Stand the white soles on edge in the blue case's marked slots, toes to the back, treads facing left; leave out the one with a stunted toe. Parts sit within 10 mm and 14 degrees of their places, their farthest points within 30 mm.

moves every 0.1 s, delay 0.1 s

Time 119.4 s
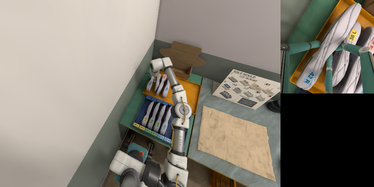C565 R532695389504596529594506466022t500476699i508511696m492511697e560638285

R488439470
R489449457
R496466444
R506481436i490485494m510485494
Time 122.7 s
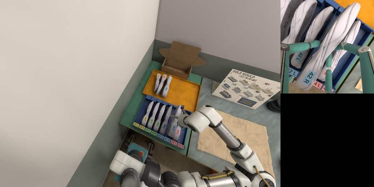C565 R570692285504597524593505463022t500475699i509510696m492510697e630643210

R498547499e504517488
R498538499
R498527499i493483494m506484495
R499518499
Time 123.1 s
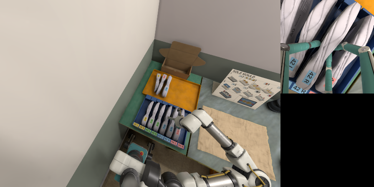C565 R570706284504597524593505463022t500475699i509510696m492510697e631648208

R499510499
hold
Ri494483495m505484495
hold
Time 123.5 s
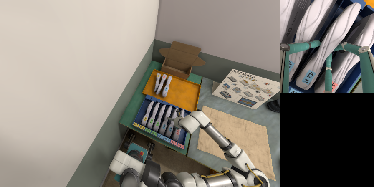C565 R570708284504597524593505463022t500474699i509509696m491510696e631649207

hold
Rt500512497i497492498m503492498
R499497500t500501500i500500501m501500500
Rt500499500i501500500m499501500
Rt500499500i501501500
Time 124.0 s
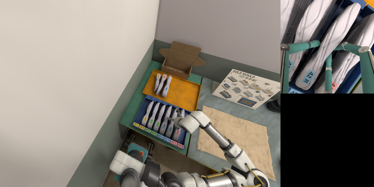C565 R570708284504597524593505463025t500473700i510511697m491511697e631649207

R499497499500500499500t500498500i502500500m498500500
Rt500498500i503501500m497501500
R500497498500500498500t500491499i513505501m486505501
R501496498t500490500i517507502m483506502
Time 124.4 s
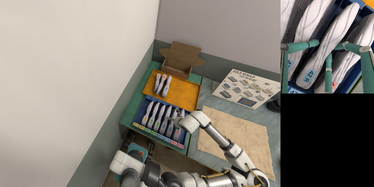C565 R571708284505597524593504463033t500469699i514512697m486512697e631648207

R501490499t500493500i515505502m485505502
R500482499m492503501
R499468500i504501501m496501501
R498457501499502500500
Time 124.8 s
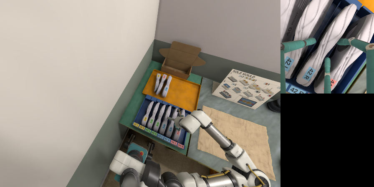C565 R571703284506597524593504463058t500462699i529517699m471517699e631647208

R496455508499507500500t500501500
R493460518498515501500t500503500
R488474534497527503500e487483547
R484486548496539506500e481483558
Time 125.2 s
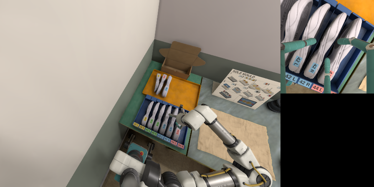C565 R570691289507597521587504451058t500464699i530518700m470518700e629641217

R482494560496548508500
R481498567497554509500
R480498569498557509500
R480499569500558509500
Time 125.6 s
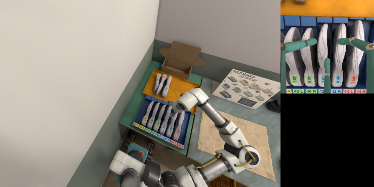C565 R565689308507599512546507412058t500465699i530518700m470518700e620637238

R480499569502558509500
R480499568504558509500
R480499568506558509500
R480499567507559508500
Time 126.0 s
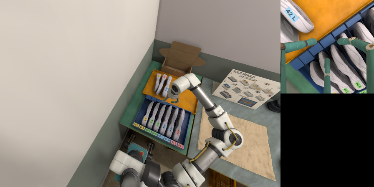C565 R559689330504599510482511402058t500465699i530518700m470518700e609636254

R479499567508559507500e462495538
R479499567509559505500
R478499568511558504500
R478499568511558502500
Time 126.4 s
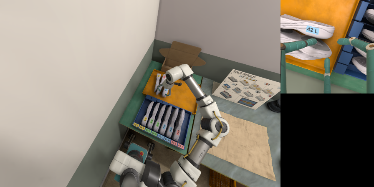C565 R552689352506599515426514435058t500465699i530518700m470518700e595634267

R478499567512558501500
R477500566511558499500
R479502560510553498500
R481504552509545497500
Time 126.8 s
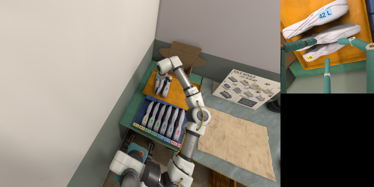C565 R546690374517597519402518494058t500465699i530518700m470518700e572632280

R486505538507533497500
R491505524505522497500
R495504512503512498500
hold
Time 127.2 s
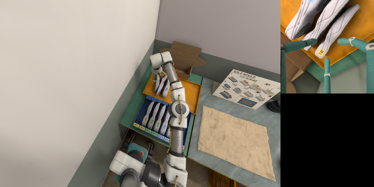C565 R544691384525595518405520525058t500465699i530518700m470518700e552633286

hold
R499499499501500500500
hold
hold
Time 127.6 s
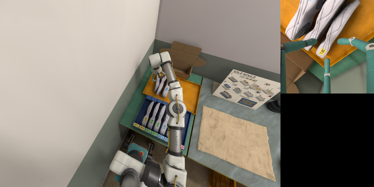C565 R544692385526595518406520527058t500465699i530518700m470518700e551633286

hold
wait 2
R499499497
hold
hold
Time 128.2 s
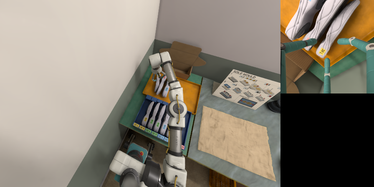C565 R544692385526595518406520527058t500465699i530518700m470518700e552633286

hold
hold
R498507499
R497515499
R497526499
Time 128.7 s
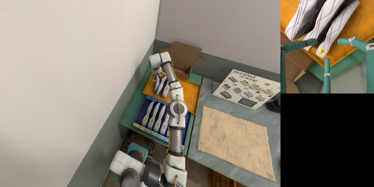C565 R544694385526595518406520527058t500465699i530518700m470518700e552634286

R497532500
R498532499
R498529499
R499521499
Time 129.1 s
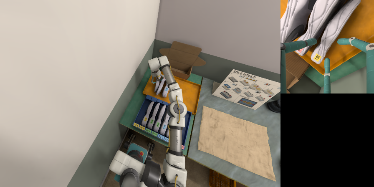C565 R544704385526595518406520527058t500465699i530518700m470518700e554639286

R499515498
hold
hold
R499500499
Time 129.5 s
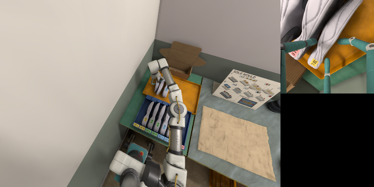C565 R544708385526595519406520527058t500465699i530518700m470518700e555641287

hold
hold
hold
hold
R500500498t500503500i497498500m503498500
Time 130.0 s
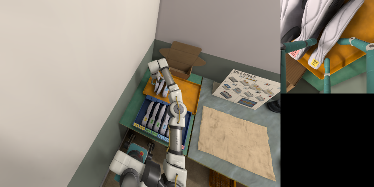C565 R544708385526595518406520527058t500465699i530518700m470518700e555641287

R502501498t500509500i492495500m508495500
R503502497t500512500i490494500m511494500
R504501497t500512500i490494500m511494500
Rt500505499i494497498m506495498
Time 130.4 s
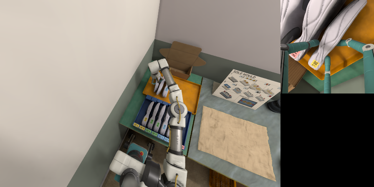C565 R545708385526595519406520527039t500474700i521513700m479514700e556641287

R501500498t500510496i487492495m513490494
R500500499t500516493i480487491m519486491
hold
Rt500521494i483485493m514488495
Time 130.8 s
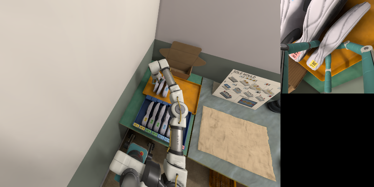C565 R545709384526595518406520527026t500474698i511513696m489511696e557642286

R499497499t500521495i488484495m510488496
R497492499i494485497m508487496
R495484500t500520495i495484496
R493468500i495483496m507486496
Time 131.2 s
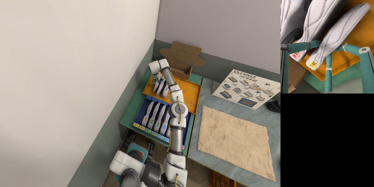C565 R545707385526595518406520527023t500474698i508512696m491511696e556641286

R492453500500501499500
R491440494i496483496m506485496
R488435485
R485438473500499499500i496482496m504484496
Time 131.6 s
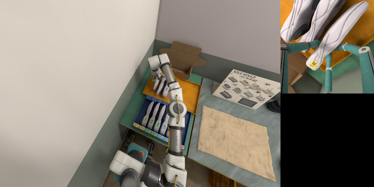C565 R542691384526595518406521527023t500474699i509510696m491510696e552632286

R482447462500496499500
R479464452500486499500i497482496m503484496
R477479446499475500500
R477490443499460500500t500522494i499482496m502485496
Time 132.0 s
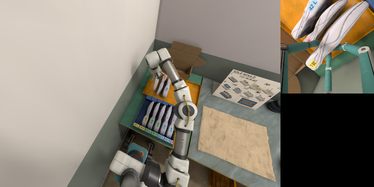C565 R536677371525594522404522516023t500473699i508510697m491509696e565624280

R478496443499447500500
R478498444499437500500
R479500446499433500500i500482497m501484497
R479500449499431500500
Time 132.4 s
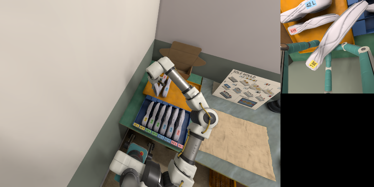C565 R528676354508594532413522456023t500473699i508510697m491509696e586625271

R479500451499431500500i501482497m500483497
R480499452499431500500
R480499453499432500500
R479498454499431500500
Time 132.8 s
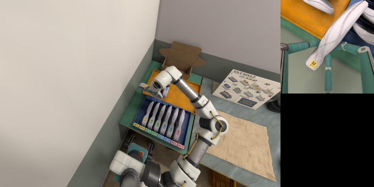C565 R520676338484595528468522408022t500472699i509509697m491508697e598633265

R478499455499431500500
R478499455500431500500
R477499456500432500500
R477499458500434500500
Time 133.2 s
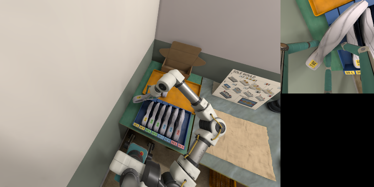C565 R512676322470595509541522411022t500472699i509509697m491508697e599641265

R478499461499438500500
R482503468499450500500
R486508476499463500500
R491514485500478500500
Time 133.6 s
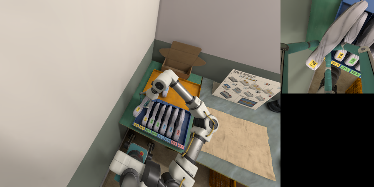C565 R507677310470595490584521450022t500472699i509509697m491508697e594645270

R495517492
R498514497
R499508499500499500500t500524493i501483497m499484497
hold
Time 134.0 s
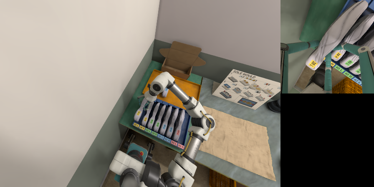C565 R506682308471595487589521459022t500472699i509509697m491508697e594648271

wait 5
R498499500
hold
hold
R499500500500498500500
R500503499501496499500
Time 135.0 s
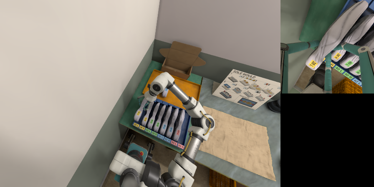C565 R506683308471595487589521459022t500472699i509509697m491508697e594648271

R500510499501494498500
R500518498502494498500
R499528498
R499536499501498499500
